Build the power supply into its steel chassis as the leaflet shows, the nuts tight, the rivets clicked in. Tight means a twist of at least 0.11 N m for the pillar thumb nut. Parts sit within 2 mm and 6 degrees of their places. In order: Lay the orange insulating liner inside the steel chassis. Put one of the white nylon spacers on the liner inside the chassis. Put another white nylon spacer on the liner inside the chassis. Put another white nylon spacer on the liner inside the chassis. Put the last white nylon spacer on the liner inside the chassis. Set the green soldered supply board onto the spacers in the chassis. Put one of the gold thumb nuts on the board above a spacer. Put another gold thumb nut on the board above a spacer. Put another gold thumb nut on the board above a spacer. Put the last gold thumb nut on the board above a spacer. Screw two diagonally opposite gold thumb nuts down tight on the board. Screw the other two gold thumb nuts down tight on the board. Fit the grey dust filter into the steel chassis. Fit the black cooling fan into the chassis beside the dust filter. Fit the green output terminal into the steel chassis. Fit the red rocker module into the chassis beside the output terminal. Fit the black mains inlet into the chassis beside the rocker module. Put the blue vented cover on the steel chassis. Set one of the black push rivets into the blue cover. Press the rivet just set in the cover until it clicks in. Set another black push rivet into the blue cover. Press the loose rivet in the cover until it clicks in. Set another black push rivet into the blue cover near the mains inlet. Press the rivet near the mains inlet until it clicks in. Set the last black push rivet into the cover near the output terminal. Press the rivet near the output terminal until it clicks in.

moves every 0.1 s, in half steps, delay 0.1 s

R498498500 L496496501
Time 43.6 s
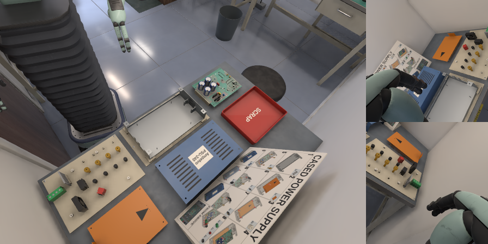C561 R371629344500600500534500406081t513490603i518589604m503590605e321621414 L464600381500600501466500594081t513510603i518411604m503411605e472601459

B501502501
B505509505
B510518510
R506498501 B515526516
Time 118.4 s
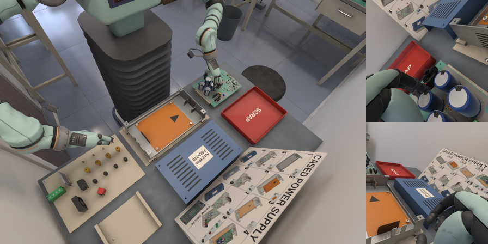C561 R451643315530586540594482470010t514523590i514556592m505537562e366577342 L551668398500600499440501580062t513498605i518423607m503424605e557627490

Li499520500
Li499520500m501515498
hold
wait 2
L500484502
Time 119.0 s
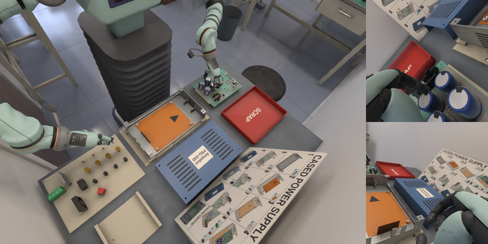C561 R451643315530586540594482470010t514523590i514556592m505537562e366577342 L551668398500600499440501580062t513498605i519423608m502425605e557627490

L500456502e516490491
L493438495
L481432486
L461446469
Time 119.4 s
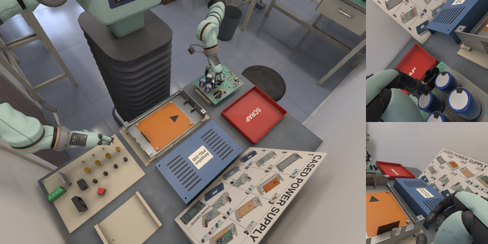C561 R452643315530586540594482470010t514523590i514556592m505537562e365577342 L550659397500600500440500580062t512498605i519423608m502425605e559627485

L439472451t504456490i497520500m502516497
L427490439
L424496436e454528411
L424496436500500500500e452520414
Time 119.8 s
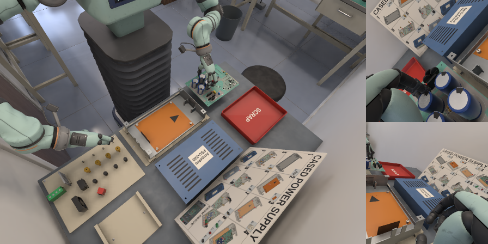C561 R451643315530587540594482470010t514523590i514556592m505537562e365577343 L539654388500600500440500580062t512498605i518423608m503425605e552633472

L424496438e446514417
L425496440e446510423
L425496440e446502425
L425496440e446496427
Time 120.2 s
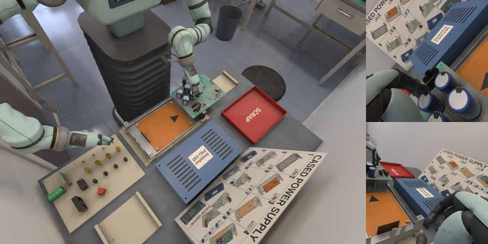C561 R451643315530586540594482470010t514523590i514556592m505537562e365577343 L522654373500600500440500580062t512498605i518423607m503425605e541636454

L425494440e449490429
L425494440e449484431
L425494440e459470427
L429500441e479454425
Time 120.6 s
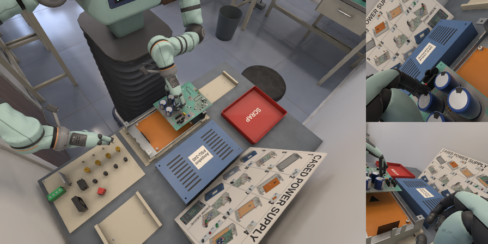C561 R451643315530586540594482470010t514523590i514556592m505537562e365577342 L505654359501600500440500580062t512498605i518423607m503425605e528634438

L436508448e492448428
L454520462e499454443
L476534482e509466465
L493542495e516476480
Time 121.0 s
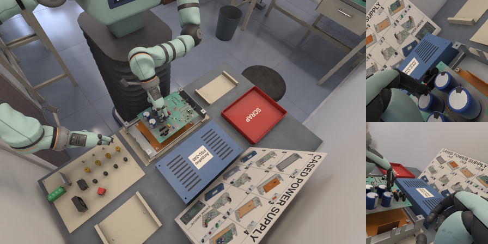C561 R451643315530586540594482470010t514523590i514556592m505537562e365577342 L491657347501600500440500580062t512498605i518423608m503425605e524624423

L500542502e518480486
L503530504e512486489
hold
hold
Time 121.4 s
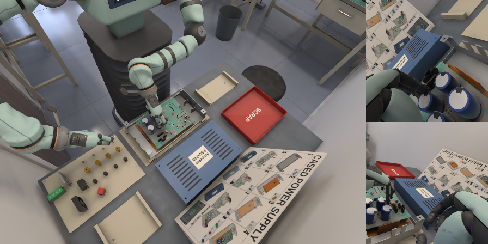C561 R452643315530586540594482470010t514523590i514556592m505537562e365577343 L490667346501600500440501580062t512498605i518423608m503425605e528620420

hold
hold
L498496500
L496498499498500500500t504456490i498519500e498488488
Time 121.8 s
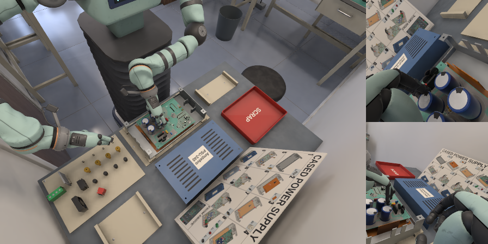C561 R451643315530586540594482470010t514523590i514556592m505537562e365577343 L490667346500600500440500580062t512498605i518423608m503425605e527620419

L493496497498498500500e501482485
L493496497498498500500e499484486
Le500488490
L498498502e504488491
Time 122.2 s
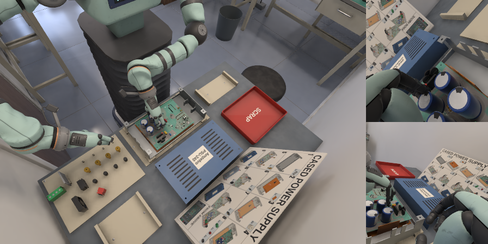C561 R451643315530586540594482470010t514523590i514556592m505537562e365577343 L488667345500600499439501579062t513498605i518423607m503425605e528617417

L501502504e504488491
L503502504e503488493
L500500502e499492496
L498498502e497496496
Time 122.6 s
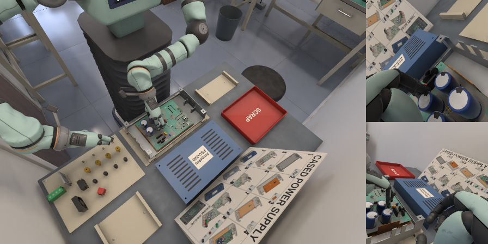C561 R451643315530586540594482470010t514523590i514556592m505537562e365577343 L488668345500600499439501580062t513498605i518423607m503425605e529615416

hold
hold
L501498504
L501502504e503490493
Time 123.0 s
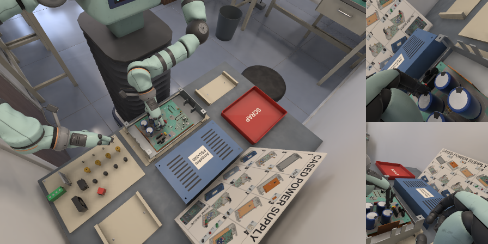C561 R451643315530586540594482470010t514523590i514556592m505537562e365577343 L488669345500600499439501580062t513498605i518423607m503425605e529615415

hold
L500496502
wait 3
Rt500499501i500501502
Rt500494507i499508508m500501508
Rt500482513i499519513m499510527
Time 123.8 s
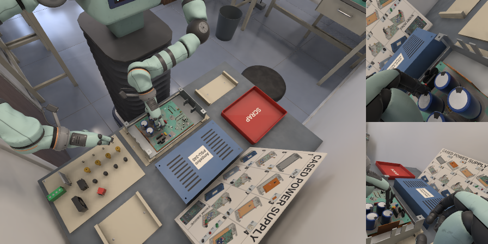C561 R451643315530586540594482470010t514523591i514556592m505537562e365577343 L488669345500600498439501579062t513498605i518423607m503425605e529614415

Rt500473512i501527510m498534540
Rt499473506i503524504m499546534
Ri503512500m500540517
Ri503507499m500524503
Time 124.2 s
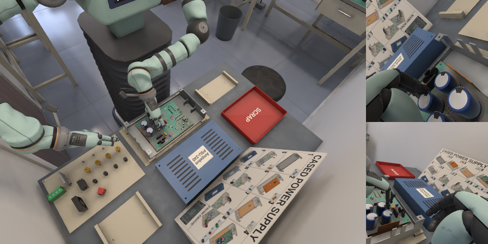C561 R451643315530586540594482470069t514496604i515585605m503571605e365577343 L488669345500600498439501579062t513498605i518423608m503425605e529614415

Rt499496500m500513500
Lt503456490i497518500m502516498
hold
hold
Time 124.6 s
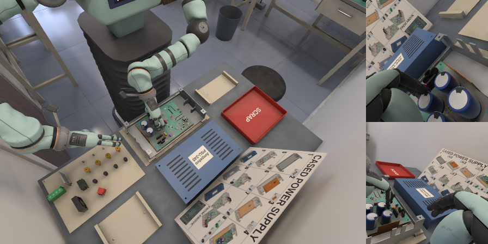C561 R451643315530586540594482470081t513490603i517589604m504589606e365577343 L488669345500600498439501579062t513498605i517423608m503425605e529614415

R508496511473494520500t500509501i500492501m500496499e503472495 L500498502t502470497i498512501m501511499
R518496517448490537500t500514501i500486501m500491499e514442487 Lt500493501i500503501m500503500e498498498
R520496518444490538500t500515501i500485501m500488500e521442482 Lt500501500i501499500m500499500
R518504517449490533500t500513500i500488500m500487500e521472483 Lt500501500i500498500m500498500e498500500
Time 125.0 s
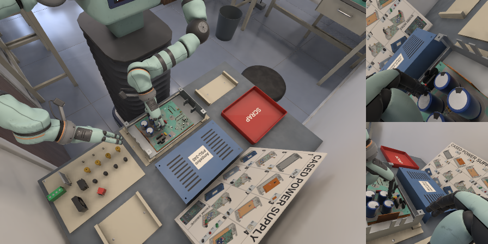C561 R453643317512597519597493477069t513499604i517579605m504584605e368567340 L488669345500600498439501580064t512500605i517423608m502424606e529613415

R510524508467494519500t500513500i500488500m500487500 Lt500501500m500498500
R502546502487498507500t500513500i500488500m500488500 L498492502t500501500m500497500
R498560502t500507500i500489500m500488500 L498464502t500506499i500497499m501493499e515470485
R500560502t500504500i500495500m500489500 L500430502i500493498e530438467
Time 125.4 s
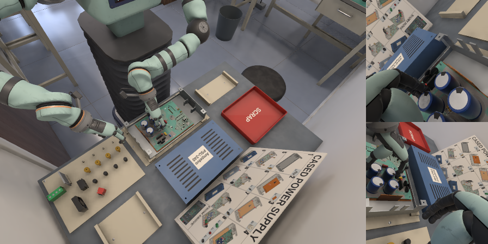C561 R455649317500600500598500482043t513512605i517566605m504570605e370570338 L488669345500600499439501580068t512502604i517421607m502422606e529614415

R500554502t500503500i500496500m500495500 L503414504t500504500i501492498m501495500e527438472
R501544504m500496500 L503412505500500502500i501493498e521456483
R499524504t500501500i501500500m500501500 L515418515497504505500i500496499
Rt500507499i500495499m500497500 L533428530495510505500i500498499
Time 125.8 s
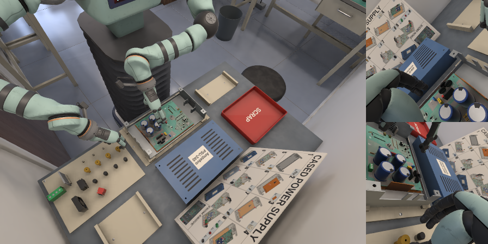C561 R455663317499600501598501482030t513517605i517559605m504561605e372581337 L489650345499600498440501580080t512507604i518413605m503415605e538601410

Rt500501500i500499500m500499500 L555454548490516510500i500498500
Rt500507499i500495500m500498500 L572482563487520515500i501500500e607516584
R503496504t500499500i500502500 L582494571485522517500i500501500
Ri500502500 L582498573487524515500i500503500
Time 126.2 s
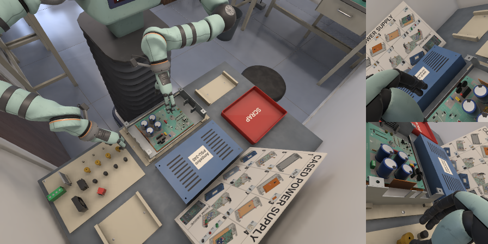C561 R454663317499600500598501482023t513522604i518557605m504559605e372581337 L501642356489599490450503587080t512507604i518413605m503415606e560602427

L580500572487524515500
L579500570485524517500t500499500i500501500
L580500572485524517500e565464642
L580500572485524515500
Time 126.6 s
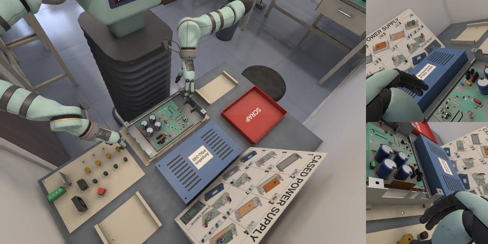C561 R455663317499600500598501482026t513520604i518559605m504559605e372580337 L519643371474595483466508594078t512506604i518416605m503415606e578598456

L579500570485524515500
L579500570487524517500
L570498561489522515500
L557498548490518512500
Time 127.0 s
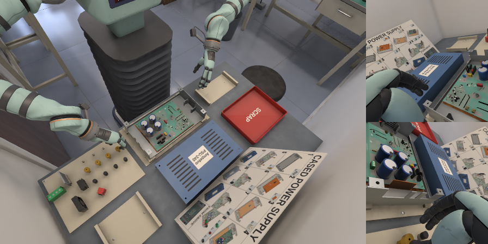C561 R455663318499600500598501482026t513520604i518559605m504559605e372581337 L536643386460589479483515597078t512506604i518416605m503415606e583584481

L532498526493510507500
L510496508
L498498502500500502500
hold
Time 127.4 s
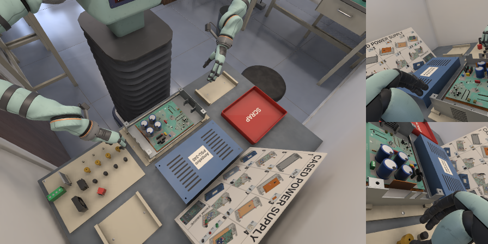C561 R455663317499600500598501482026t513520604i518559605m504559605e372581337 L542643390455586478488518598078t512506604i518416605m503415606e584578484

hold
hold
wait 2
L498498500
hold
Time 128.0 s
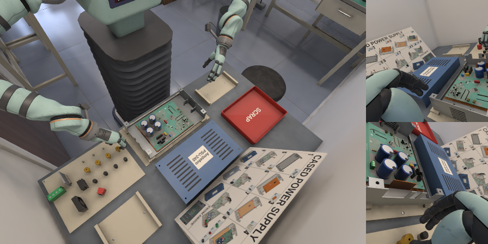C561 R455663317499600500598501482026t513520604i518559605m504559605e372581337 L541643390454586478488518598078t512506604i518416605m503415606e584578484

hold
R500518500500500498500
R500536500
R498538500
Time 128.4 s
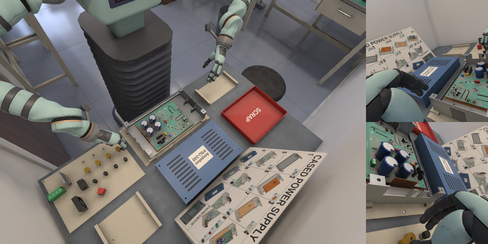C561 R455666317500600500598500482026t513520604i518559605m504559605e373582337 L541643390454586478488518598078t512506604i518416605m503415606e584578484

R498530502
R498516502
hold
hold
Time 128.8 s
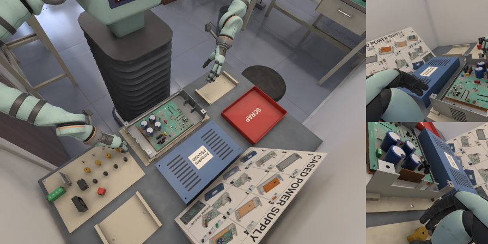C561 R455672317500600500598500482026t513520604i518559605m504559605e374587338 L541643390454586478488518598078t512506604i518416605m503415606e584578484

hold
hold
hold
R500496500
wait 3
Rt500504500i500496500m500495500
hold
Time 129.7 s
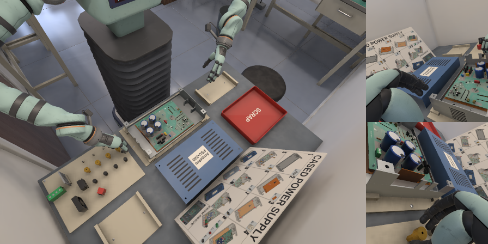C561 R455672317500600500598500482026t513520604i518559605m504559605e374587338 L541643390454586478488518598078t512506604i518416605m503415606e584578484

Ri500496500
Rt500504500i500496500m500495500
Ri500496500m500495500
R498498502t500503500i500495500m500495500
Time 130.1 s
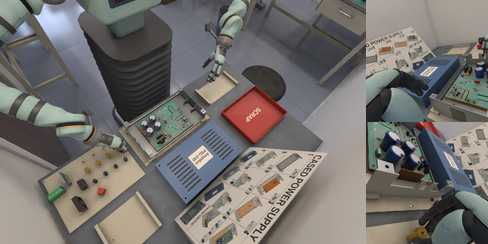C561 R455672317500600500598500482016t513524604i518554605m504553605e374587338 L541643390454586478488518598078t512506604i518416605m503415606e584578484

Rt500503500i500495500m500495500
Rt500499500i500495500m499500500
Ri500495500m500501500
Rt500504499i500498499m500499499
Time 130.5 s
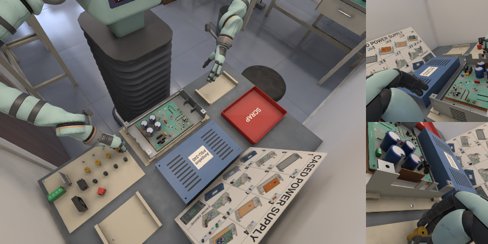C561 R455672317500600500598500482012t513525605i518550606m503549606e374587338 L541643390454586478488518598078t512506604i518416605m503415606e584578484

Rt501510498i500497499m500497499
Rt501509498i500499499
Rt500506499
Ri499497499
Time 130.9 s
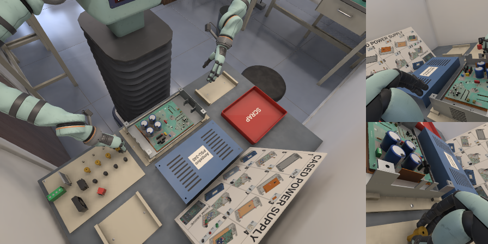C561 R455672317500600500598500482010t513527604i518549606m503549605e374587338 L541643390454586478488518598078t512506604i518416605m503415606e584578484

Rt500506498i499495498m501497499
hold
Rt501508498m500496499
hold
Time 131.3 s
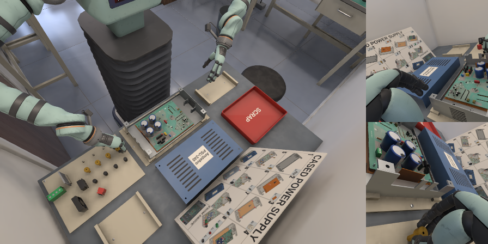C561 R455672317500600500598500482010t513526604i517549605m504549605e374587338 L541643390454586478488518598078t512506604i518416605m503415606e584578484

hold
hold
R500482502
R500454502
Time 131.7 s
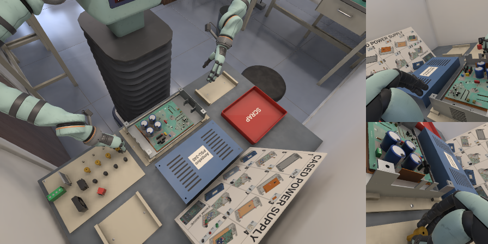C561 R455672317500600500598500482010t513527604i517549605m503549606e374587338 L541643390454586478488518598078t512506604i518416605m503415606e584578484

R501436504
R504434509
R517442525500488500500t500508498m501496498
R538456547500466500500t500509497i500494498
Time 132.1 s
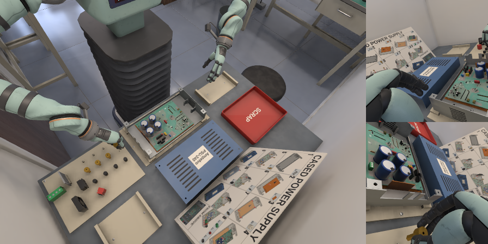C561 R455660318500600500598500482010t513527604i517549605m503549606e372579338 L541643390454586478488518598078t512506604i518416605m503415606e584578484

R554474567500452500500t500511497m501495498
R562488575502448500500
R563496577502448500500
R563496577500448500500
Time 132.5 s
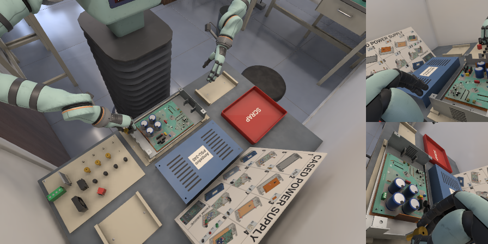C561 R466655330500600500599500513009t513527604i518549605m504549606e377581334 L541643390454586478488518598078t512506604i518416605m503415606e584578484

R563496579500448500500
R563496579500448500500
R563498577500448500500
R564498577502448500500
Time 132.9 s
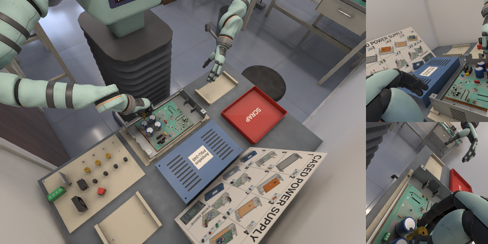C561 R482654349500600499583500556009t513527604i518549605m504549606e397592328 L541643390455586478488518598078t512506604i518416605m503415606e584578484

R563496577502448500500
R563496577500450500500
R560500574500450498500
R555506569500450498500
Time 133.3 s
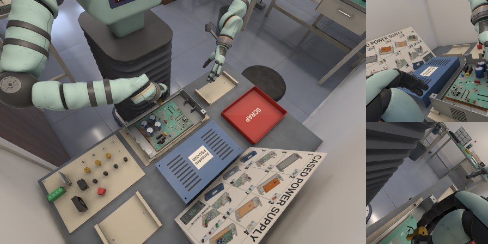C561 R495655364500600500559500581009t513527604i518549605m504549606e414597327 L542643390454586478488518598078t512506604i518416605m503415606e584578484

R541516553500462500500
R522532530500482500500
R507542513
R499542504
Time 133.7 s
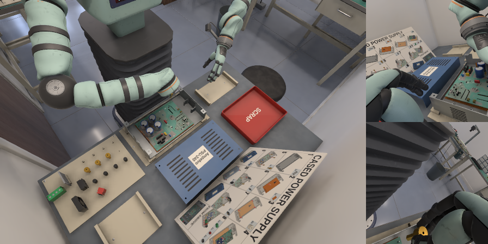C561 R505659375500600500534500594009t513527604i518549605m504549606e431603330 L542643390454586478488518598078t512506604i518416605m503415606e584578484

R496532499
hold
R498500500
hold
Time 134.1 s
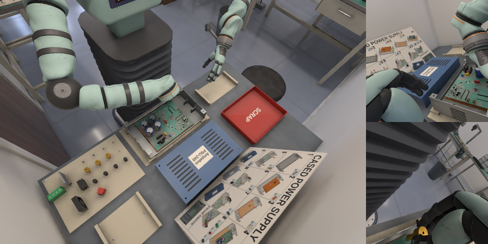C561 R505666375500600500534500594009t513527604i518549605m504549606e431607332 L541643390454586478488518598078t512506604i518416605m503415606e584578484

hold
R498498500499500496500
R498500500498500492500m500494497
R496500503498500490500
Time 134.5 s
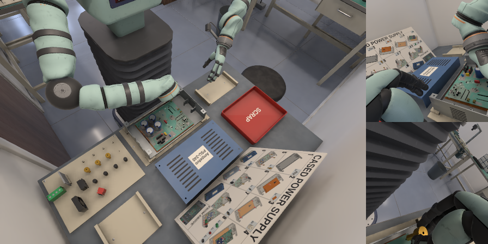C561 R505667375502600500535500594009t513527604i518549605m504549606e430607333 L542643390454586478488518598078t512506604i518416605m503415606e584578484

R496500503498500492500
R498502500
R498504500500500498500
hold
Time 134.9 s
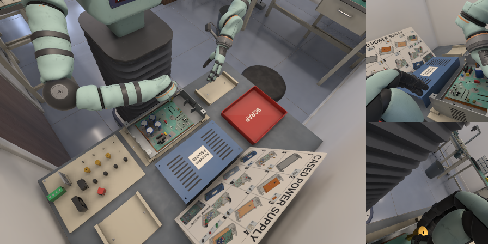C561 R505668375506600499535499594009t513527604i518549605m503548605e429609333 L542643390454586478488518598078t512506604i518416605m503415606e584578484

hold
R498498500
hold
hold
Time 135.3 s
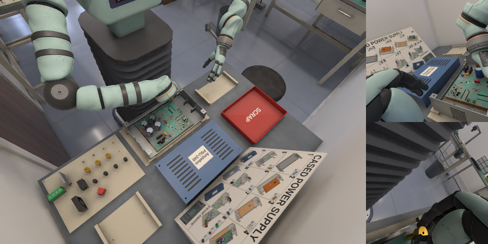C561 R505668375507600499535499594009t513527604i518549605m503548605e428609333 L542643390454586478488518598078t512506604i518416605m503415606e584578484

hold
hold
R496498501
hold
hold
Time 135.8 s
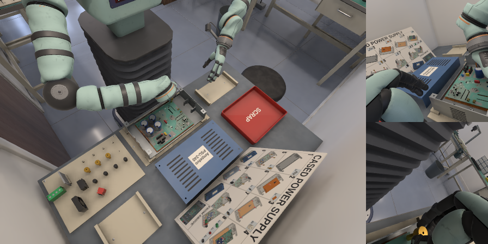C561 R505668376507600499535499594009t513527604i518549605m503548605e428609333 L542643390454586478488518598078t512506604i518416605m503415606e584578484

hold
hold
hold
R498498500500504500500
R498500500500514500500
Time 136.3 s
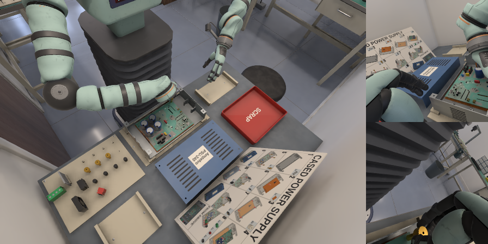C561 R505668375507600499535499594009t513527604i518549605m503548605e428609333 L542643390454586478488518598078t512506604i518416605m503415606e584578484

R498500502500546500500
R498500502500580500500
R498500502500594498500e445538521
R499500504500596498500
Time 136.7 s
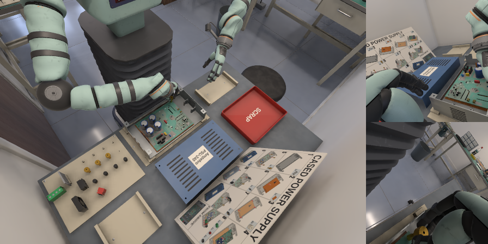C561 R505669376505600497564499577009t512527604i518548605m503548605e422610333 L542643390454586478488518598078t512506604i518416605m503415606e584578484

R501500504500598498500
R501500504500600498500t503510497e471592588
R500498502500600498500
R502498502500600498500
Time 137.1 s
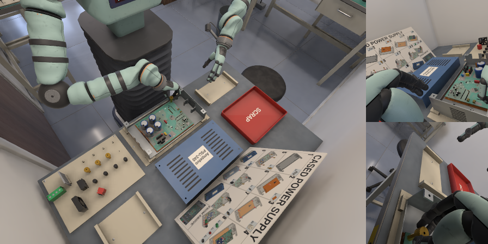C561 R505669376502600494599499514008t511527604i518548605m503549605e414626346 L541643390454586478488518598078t512506604i518416605m503415606e584578484

R502500502498600500500
R500498502498598500500t504511497i499496499
R500498502498598500500
R500498500498592500500
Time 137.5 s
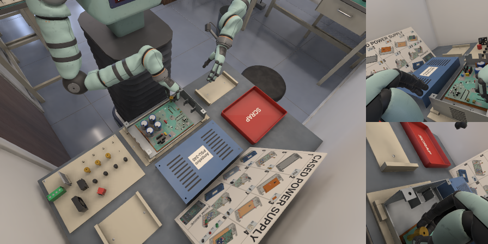C561 R505669376497600495582499443009t512527604i518548605m503548605e417643374 L541643390454586478488518598078t512506604i518416605m503415606e584578484

R498498502498558500500e537508580
hold
hold
hold
